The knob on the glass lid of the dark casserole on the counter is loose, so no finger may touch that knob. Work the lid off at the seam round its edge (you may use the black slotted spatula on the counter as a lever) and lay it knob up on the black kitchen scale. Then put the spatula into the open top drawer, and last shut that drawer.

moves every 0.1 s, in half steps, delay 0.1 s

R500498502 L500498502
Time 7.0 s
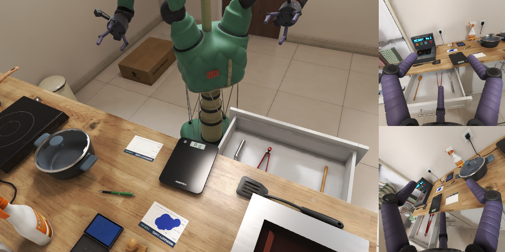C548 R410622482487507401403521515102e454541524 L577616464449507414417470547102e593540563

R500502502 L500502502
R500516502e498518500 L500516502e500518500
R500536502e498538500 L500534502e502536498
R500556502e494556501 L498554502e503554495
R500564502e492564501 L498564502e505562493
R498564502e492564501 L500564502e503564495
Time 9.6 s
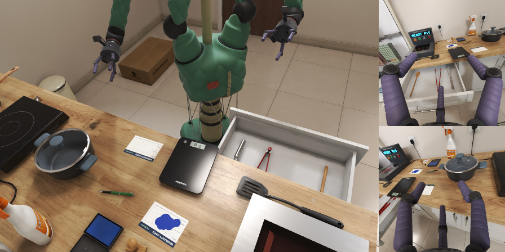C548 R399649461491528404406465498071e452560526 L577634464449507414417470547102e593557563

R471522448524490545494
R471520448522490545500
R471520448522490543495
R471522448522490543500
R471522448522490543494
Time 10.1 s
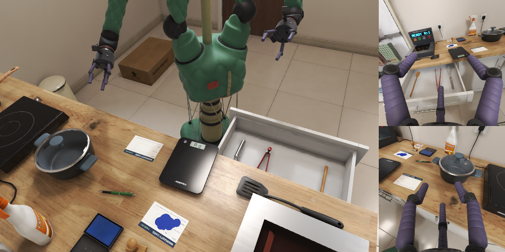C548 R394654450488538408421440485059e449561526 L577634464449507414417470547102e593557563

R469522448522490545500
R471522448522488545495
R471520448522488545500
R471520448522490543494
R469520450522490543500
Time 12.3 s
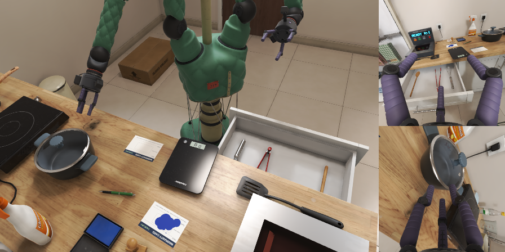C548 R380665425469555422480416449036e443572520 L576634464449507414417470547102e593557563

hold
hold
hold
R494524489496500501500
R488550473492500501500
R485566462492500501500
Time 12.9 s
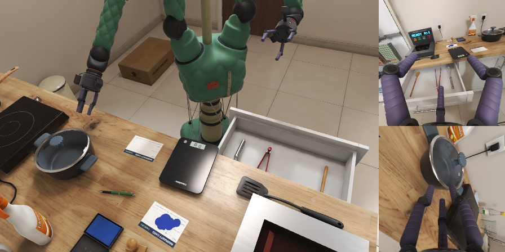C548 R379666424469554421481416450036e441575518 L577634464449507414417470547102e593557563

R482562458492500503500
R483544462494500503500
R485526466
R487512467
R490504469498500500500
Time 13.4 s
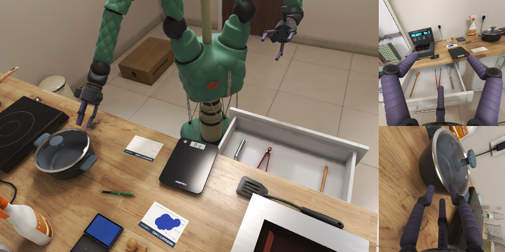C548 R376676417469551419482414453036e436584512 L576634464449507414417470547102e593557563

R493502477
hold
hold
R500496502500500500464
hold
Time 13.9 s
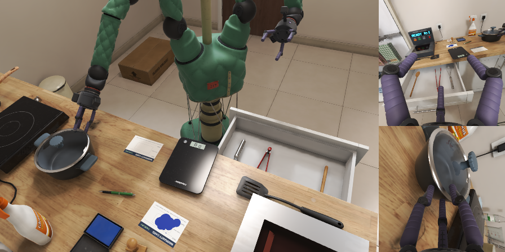C548 R375677413469550419482413453036e435586510 L576634464449507414417470547102e593557563

hold
hold
hold
hold
hold
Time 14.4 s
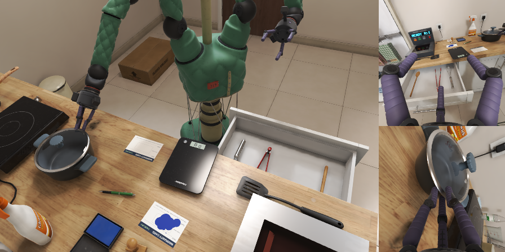C548 R375676413469550419482413454018e435586510 L577634464449507414417470547102e593557563

hold
R502500502500500498500
R503490506490500501500
R506480511480500505500
R509472521473500510500
R512472531471500510523
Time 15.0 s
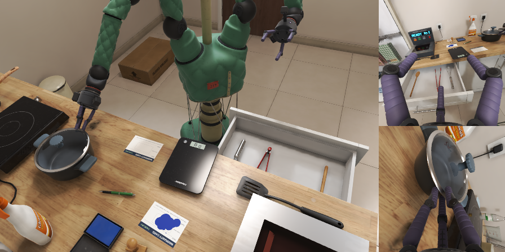C548 R375675413468544416484410459016e437587512 L576634464449507414417470547102e593557563

R510478529477500509500
hold
hold
hold
hold
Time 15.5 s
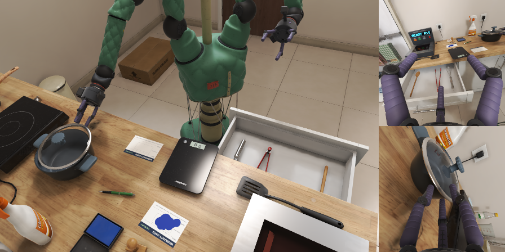C548 R376672417466532412488405470040e438589514 L576634464449507414417470547102e593557563

R500498502
R500500498496500501500
R497504492492500503500
R496506488490500503500
R496506488488500504500e484518484
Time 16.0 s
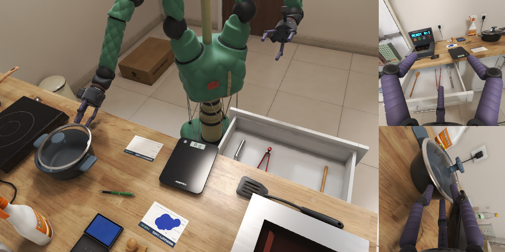C548 R376673416466530411489404473040e437591513 L576634464449507414417470547102e593557563

R497504492e484510486
hold
hold
R500494502498500502460
hold
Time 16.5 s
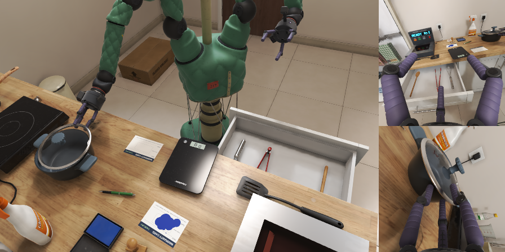C548 R375674415465526410490403476040e435592511 L576634464449507414417470547102e593557563

hold
R500496502500500500500
hold
hold
hold
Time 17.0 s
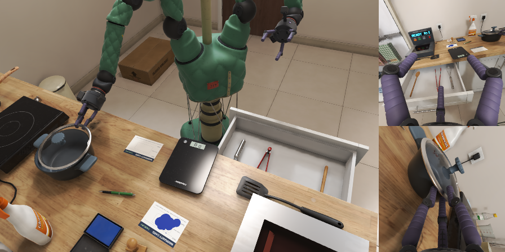C548 R375674415465526410490403476024e435592511 L576634464449507414417470547102e593557563

hold
hold
R502496502
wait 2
R502474502488500504500
R502452502479500509500e500496502
R500432502469500512500e498498500
R500424502466500515500e496498499 Le500502498
R500420502462500515500
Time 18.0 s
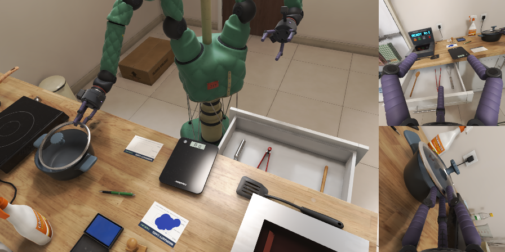C548 R375668414464516408494401486022e436591511 L576634464449507414417470547102e593557563

R500424502464500515500
R501440504471500512500
hold
R501480504
hold
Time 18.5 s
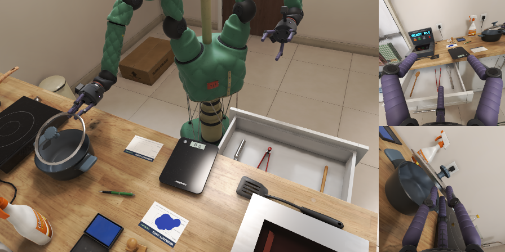C548 R375657414464497407501400503021e436592512 L576634464449507414417470547102e593557563

hold
R502492502494500503500
hold
R502494502
hold
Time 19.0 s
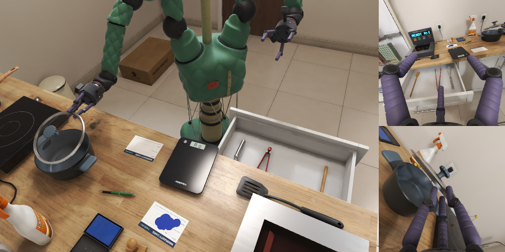C548 R375657414464495407502400505021e436592511 L576634464449507414417470547102e593557563

R500494502
R502480500494500501500
R505468495492496503500
R528462486490486503500
R557466476492474503500
R584476466496464503500
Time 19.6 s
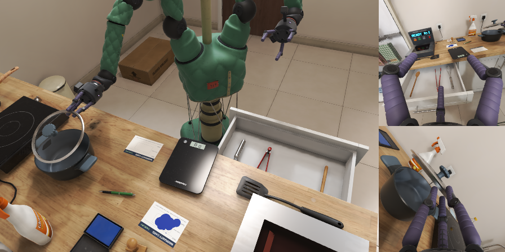C548 R378653412469492405502400508021e436591511 L576634464449507414417470547102e593557563

R600482462498456502500
R607488459498452502500
R612490460498450502500
R612492460498450502500
R612492460500450502500
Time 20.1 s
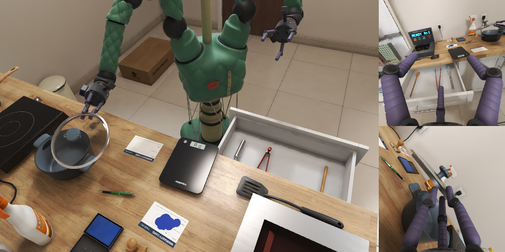C548 R398651404500493400501400507021e435590510 L576634464449507414417470547102e593557563

R614496460500450502500
R612498460500452502500
R614506460500452500500
R612510460500452500500
R612518462500450500500
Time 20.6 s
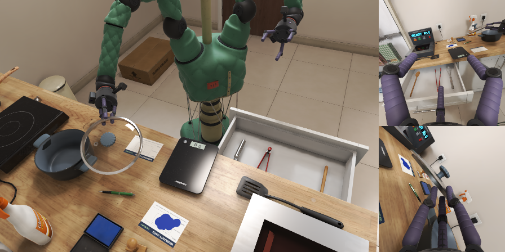C548 R420652396532495406500400505021e434592504 L576634464449507414417470547102e593557563

R612526462500450500500
R612534462500450500500
R612540462500452500500
R610546465500452500500
R610548465500452500500
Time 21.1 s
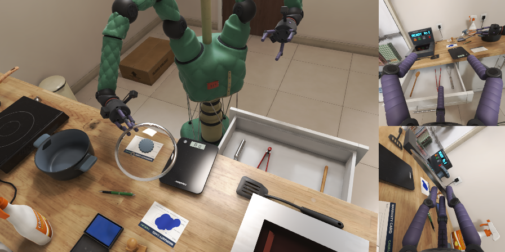C548 R441660388562497422499400503021e431600492 L576634464449507414417470547102e593557563

R610550465500452500500
R608550465500452500500
R593544471500460500500
R574534478500468500500
R547520488498480498500
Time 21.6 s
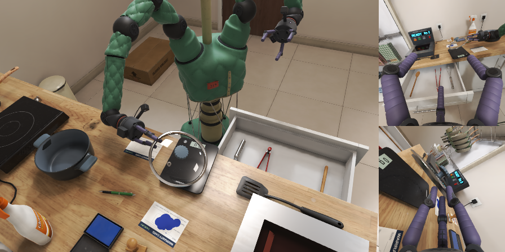C548 R460670381583499444499400501021e432612477 L576634464449507414417470547102e593557563

R526506496498490498500
hold
hold
R503494504499500496500
hold
hold
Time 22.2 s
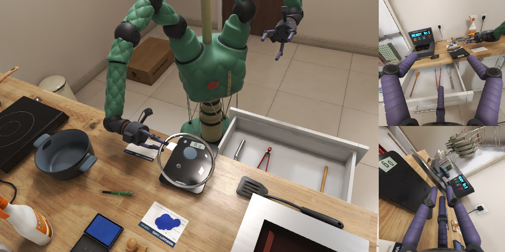C548 R463671381585498448499400501021e432614475 L576634464449507414417470547102e593557563

R500512502500500498500
R500530502502500502500
R497552505507500509500
R491564507511500519500
R486564512516500526500
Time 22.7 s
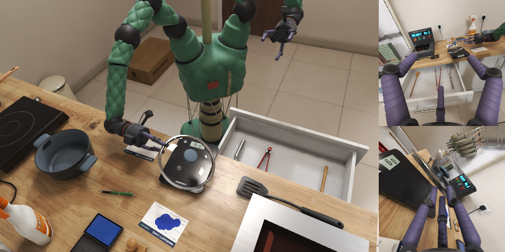C548 R463677381585502448501400499021e432617474 L576634464449507414417470547102e593557563

R486564514520500531500
R487556512521500535500
R493550509521500533500
R495538507516500528500
R499532504515500522517
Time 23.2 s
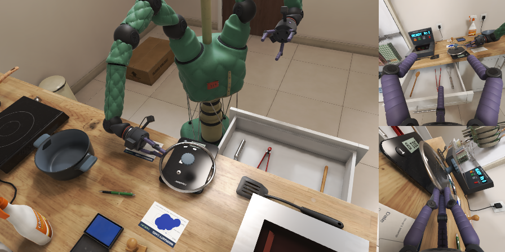C548 R460688382583524449521403488012e431614474 L576634464449507414417470547102e593557563

R499520504510500515500
hold
hold
hold
hold
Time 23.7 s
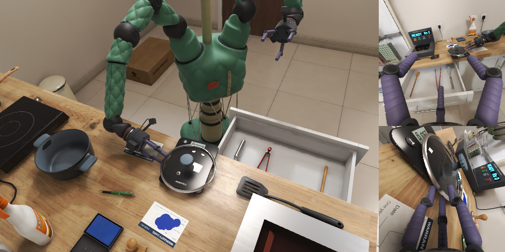C548 R460692383581533451528406483029e432613474 L576634464449507414417470547102e593557563

R502496502500500502500
hold
hold
hold
R493496507505500505500 L520492501
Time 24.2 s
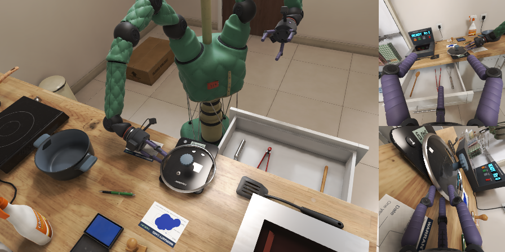C548 R460692383580534451529406483029e432613474 L576634464449507414417470547102e593557563

R486496512508500513500 L540486500
R474494518511500519500 L566478499
R471490522513500522500 L585472498
R467472525513500522500 L596468497
R467448523513500522500 L600466496
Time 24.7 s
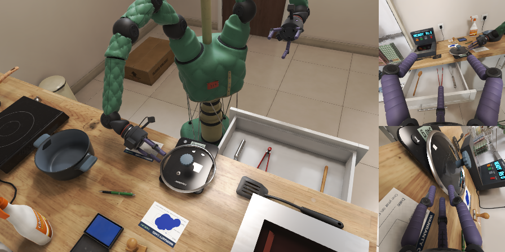C548 R456692385577544453537410477029e432607477 L586631464449507414417470547102e594557563

R471422522515500524500e513424537 L602468496
R482404517515500524504e519416538 L602468496
R510398503513500520500e528426530 L602468496
R544402484508500513508 L600468496
R576412467 L586472496
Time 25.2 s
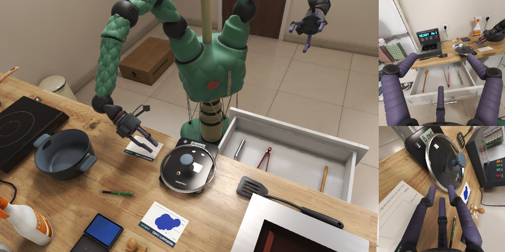C548 R453677387569559458550419469032e435593483 L606625463449507415417470547102e599557561

R597422456500502500500 L570476496
R610438450 L544484498
R618452447497502496500
R622468445497502496500 L508494503
R625480440497502496500
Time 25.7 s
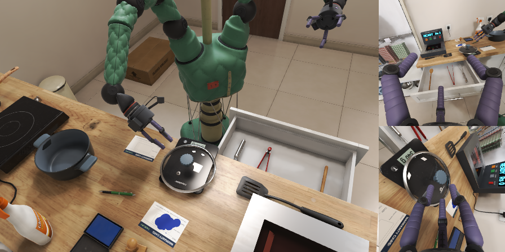C548 R472665378568560457550420468037e443588481 L617622462449507414417470547102e602558559

R627486440497504496500
R629492440497504496500
R629496440
R629498440495502497500
R629504442495502497500
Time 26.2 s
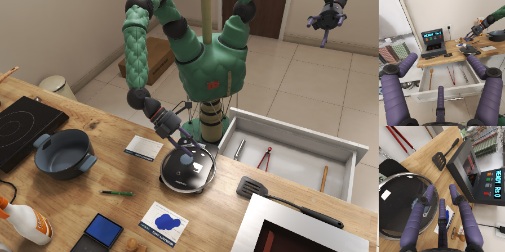C548 R497663366568558456548419468037e453591472 L617622462449507414417470547102e602558559

R629508442495502495500
R627514442
R625522442497504496500
R623528441497504496500
R623536443497504496500
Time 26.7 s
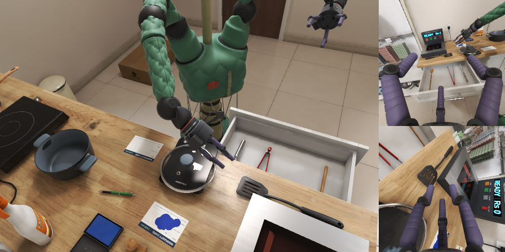C548 R522666355569556454546417469037e465599461 L617622462449507414417470547102e602558559

R623538443495504497500
R620540445
R604534451495502497500
R582528463
R551518477497502496500
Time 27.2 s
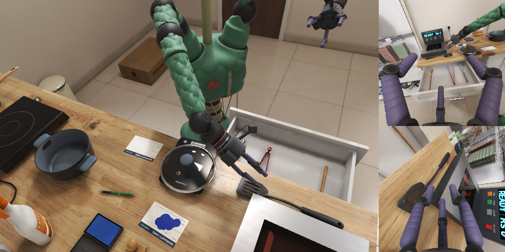C548 R545673344569554452544416469037e479612452 L617622462449507414417470547102e602558559

R525508489
hold
hold
hold
hold
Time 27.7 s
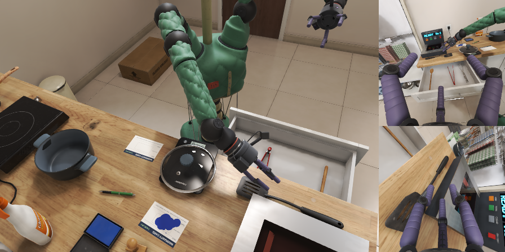C548 R550675342570553451543415470037e482615451 L617622462449507414417470547102e602558559

hold
hold
R494498503 L494494503
hold
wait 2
L498496502
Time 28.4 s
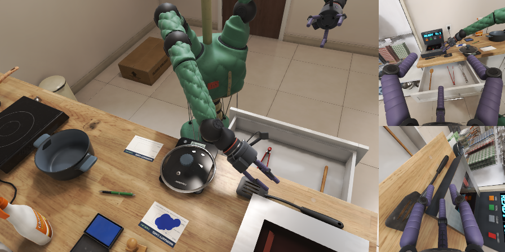C548 R550675342570553451543415470037e482615451 L617622462449507414417470547102e602558560

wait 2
R516522488
R533548475
R546568467
R544570468500502502500
R533558475
R522546485
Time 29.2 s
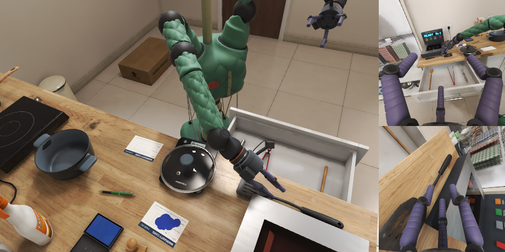C548 R556685336569553452543415469037e489628446 L617622462449507414417470547102e602558560

R515540490
R511534492
R507526495
hold
hold
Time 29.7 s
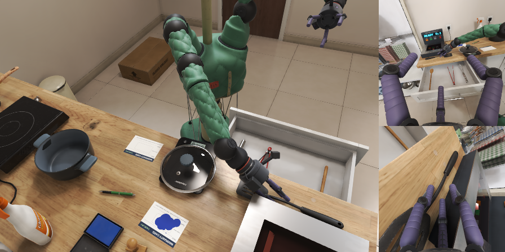C548 R559693334569554451544416469037e492636444 L617622462449507414417470547102e602558560

R496496503500500498463
R497496505
hold
hold
R498496502
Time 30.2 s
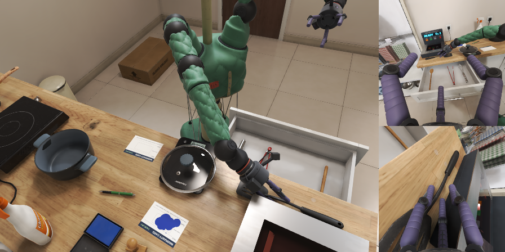C548 R559693334569553451543415469022e492636444 L617622462449507414417470547102e602558560

hold
hold
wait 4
R497496505498500500500
hold
hold
